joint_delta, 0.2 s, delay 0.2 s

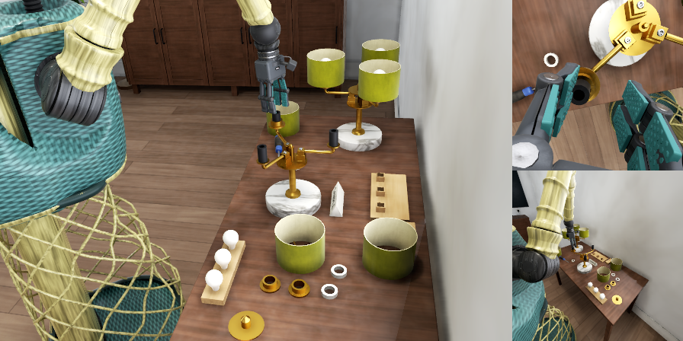R joints 147 7 15 120 -36 -33 108, 636 -160 313, 4 -8 -100, -93 -36 0, 50. Torso joints 688. Base. Camera 0 -1370 937, 35 77 -53, 89 -46 -7

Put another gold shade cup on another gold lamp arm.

R536618450566368506328500 T501 B500500500
